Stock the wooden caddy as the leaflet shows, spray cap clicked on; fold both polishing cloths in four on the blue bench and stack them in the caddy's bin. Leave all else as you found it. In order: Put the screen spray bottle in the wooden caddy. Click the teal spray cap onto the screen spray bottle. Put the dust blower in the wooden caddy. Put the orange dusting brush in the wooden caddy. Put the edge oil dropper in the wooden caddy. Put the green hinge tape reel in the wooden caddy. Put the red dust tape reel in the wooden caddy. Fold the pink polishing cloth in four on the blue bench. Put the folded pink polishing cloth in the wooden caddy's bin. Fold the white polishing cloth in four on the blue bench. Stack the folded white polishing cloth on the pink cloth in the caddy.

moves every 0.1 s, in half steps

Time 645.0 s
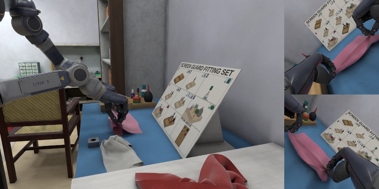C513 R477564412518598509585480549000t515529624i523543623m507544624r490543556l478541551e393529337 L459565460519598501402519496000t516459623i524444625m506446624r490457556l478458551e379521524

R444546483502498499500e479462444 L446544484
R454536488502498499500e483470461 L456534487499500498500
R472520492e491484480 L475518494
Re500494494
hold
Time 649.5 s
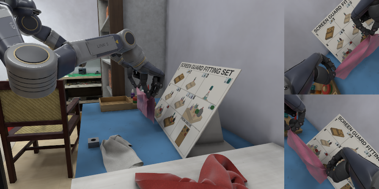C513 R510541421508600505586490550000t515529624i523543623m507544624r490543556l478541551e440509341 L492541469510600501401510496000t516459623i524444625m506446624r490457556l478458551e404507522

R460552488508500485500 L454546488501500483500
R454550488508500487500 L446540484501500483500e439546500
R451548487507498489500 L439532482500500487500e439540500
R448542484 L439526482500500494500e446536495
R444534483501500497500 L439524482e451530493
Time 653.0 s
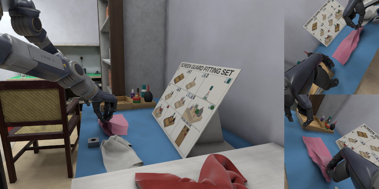C513 R465560415509599512557485581000t515531624i521544623m506543624r490543556l478541551e425491315 L438560470514599504403513518037t515481625i523429625m506428625r490460566l479461560e364508539

R508470537493444504500 L484464585513544515500e493350574
R508474537493446504500 L487470580515540512500e504344556
R512476540492448503500 L492476564512532511500e518362534
R514478542492448503500e572350683 L494484546509522508500e522392514
R512480540494452502500e535414640 L497492528505512503500e514436504
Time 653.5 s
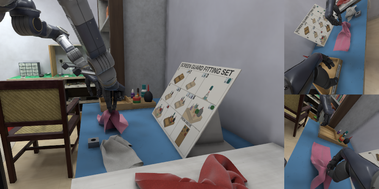C513 R469554426501600507511493599000t516531624i521544624m506543623r490543556l478541551e457444349 L435554489507599512412501547035t515478625i523429625m506428625r490460566l479461560e366471552

R503486535494456500500e515468583 Le506478500
R500492532494456500500e513496557
R499498536492452501500e515504563
R498502543491446499500e515514564
R491506547491444497500e515528556
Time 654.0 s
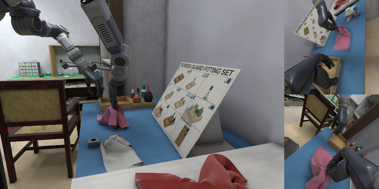C513 R469553437500600499464501593000t516531624i521544624m506543623r490543556l478541551e461441369 L435554489507599512412500548035t515478625i523429625m506428625r490460566l479461560e366468552

R486510545492444494500e514538548
R479514539492444494500e512544542
R474516534492444494500e512552540
R470520531494444494500e508554537
R469522527496446493500t501520493e506554536
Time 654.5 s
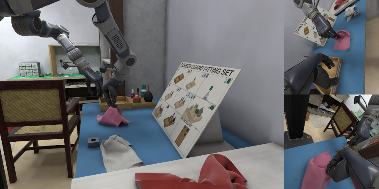C513 R463558447507600494422510561000t516532623i521544624m506543623r490543556l478541551e464453380 L435554489507599512412500548035t515478625i523429625m506428625r490460566l479461560e366468552

R466524524496444493500e503556533
R465524520497444491500e500552538
R463526517497444491500e495538542
R462526513497444491500
R460524507499444490500
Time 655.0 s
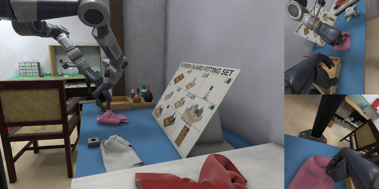C513 R454565452519598497403519512000t516532623i521544624m506543623r490543556l478541551e463465392 L435554489507599512412500548035t515478625i523429625m506428625r490460566l479461560e366468552

R459524503499446492500
R466522499501454491500
R473516496502466493500
R486506496501482497500e498512507
hold
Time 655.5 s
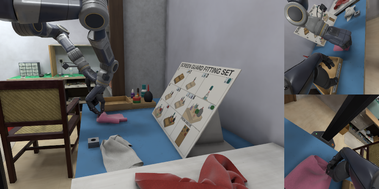C513 R447570453524597505405524481000t516532623i521544624m506543624r490543556l478541551e461467399 L435554489507599512412501548035t515478625i523429625m506428625r490460566l479461560e366468552

R499500498500500500500
hold
hold
hold
R499498496 L499498496
R498498494
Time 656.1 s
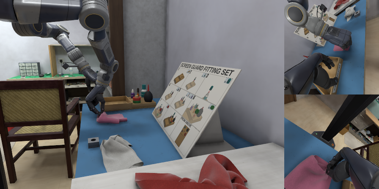C513 R447570453524597505405524481000t516532623i521544624m506543624r490543556l478541551e461467399 L435554489507599512412500548035t515478625i523429625m506428625r490460566l479461560e366468552

hold
L497498497
hold
hold
R499502498
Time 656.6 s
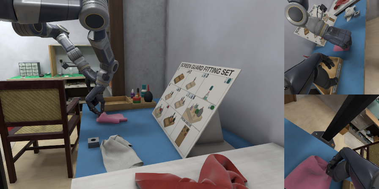C513 R447570452524597505405524481000t516532623i521544624m506543624r490543556l478541551e461467399 L435554489507599512412501548035t515478625i523429625m506428625r490460566l479461560e366468552

R499510498
R497510499t501518494i499493497m499495496r500499501l500500501
R497504499t500511497i502503500m500505499r500498504l501499503
Rt499503500i502508500m500515501r500498507l501498507
Rt498500501i502516502m500516502r500498508
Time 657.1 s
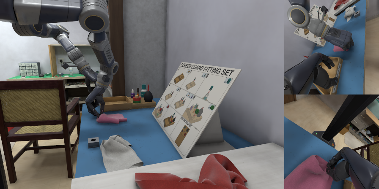C513 R447571453524597504405524481001t516535623i523549625m506553624r490541561l479540556e461468400 L435554489507599512412500548035t515478625i523429625m506428625r490460566l479461560e366468552

Ri501517500m500514502
Ri501512501m500506501r500499503l500500502
Ri500504500l500500502
Rt500499500r500500501
R497486492500504500500t500491500i500507500m500508500
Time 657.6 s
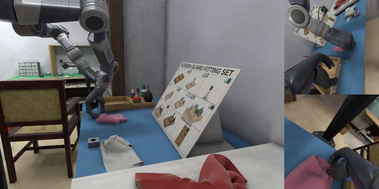C513 R447571452523597504405524481016t515532624i524563625m506562625r490540566l479539560e461468400 L435554489507599512412500548035t515478625i523429625m506428625r490460566l479461560e366468552

R495468485501510502500
R502458482499526504500
R517458482498544507500
R529464480498552507500i500501500
R537472479499556509500 Li500499500m500499500
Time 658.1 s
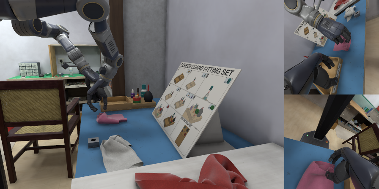C513 R451561447519598496403519515032t515523624i524570625m506570625r490540566l479539560e464461389 L435554489507599512412501548035t515478625i523429625m506428625r490460566l479461560e366468552

R542478480501556508500 L503498484501506502500
R544482481503556508500 L509496463499516503500
R546486480503556508500 L519494437499526503500
R549490482504554507500 L526496413499534504500
R549496483504554507500 L531498399498538507500
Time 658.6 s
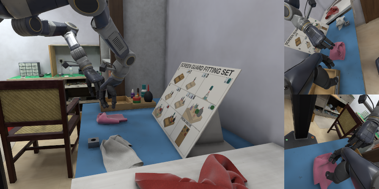C513 R464557443507599491424511563032t515523624i524570625m506570625r490540566l479539560e465460374 L440553473506599510425498566036t515478625i523428625m506428625r490460566l479461560e383465549

R549502483504556507500 L534502396498540507500
R548506486506556506500 L535508397500542506500
R547512490508554506500 L536514399501544508500
R536512494506544504500 L535514415500536506500e611434378
R522510497503530501500 L528512438499524503500e572456400
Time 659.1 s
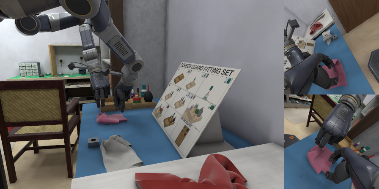C513 R475560440498600495459504591032t515523624i524570625m506570625r490540566l479539560e464463363 L449556449502600509452493588036t515478625i523428625m506427626r490460566l479461560e419450523

R513508500502520499500 L519512458498518501500e545482426
R507506502502516499500 L519514464500518500500e524522471
R507504502503512501500 L517516463501518502500e511562502
L515518463499518504500e506580511
R498500501500502500500 L515516470499516503500
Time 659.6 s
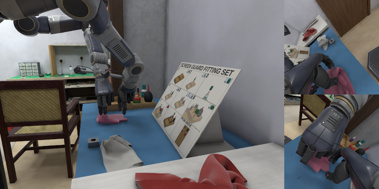C513 R478562441496600497472502596032t515523624i524570625m506570625r490540566l479539560e464465362 L456561437501600508470493595036t515478625i523428625m506427626r490460566l479461560e426458514

R498498501
L499500496500502500500
hold
hold
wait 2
R499498503
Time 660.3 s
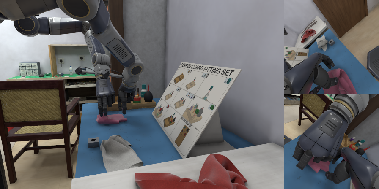C513 R478562441497600497472502596032t515523624i524570625m506570625r490540566l479539560e464465362 L457562436501600508472493596036t515478625i523428625m506427626r490460566l479461560e426462514

R497498503
hold
hold
R498512501501500497500t500499500i500501500m500502500 L500510494t500497500i500502500m500503500
R498526501 L504520488499500498500t500496499i500501500m500502499
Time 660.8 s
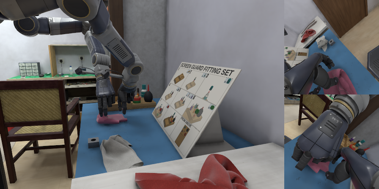C513 R478563441497600497472502596032t515523624i524570625m506570625r490540566l479539560e464466362 L457562435501600508472493596035t515478625i523428625m506428625r490460566l479461560e426463514

R498534501i500501500 L503530491t500491498i500504499m500504498r500499498l500499498
R500536500 L499534496t500498500i500501500m500501500r499500500l500499500
R497532499 L496532499t500495499i500502500m500503500r500500499l500500499
R497524499 L496526501t500492498i500504499m500504499r500500497l500500497
R496516501 L498518501t500503500i500501500m500500501r500500501l500500501
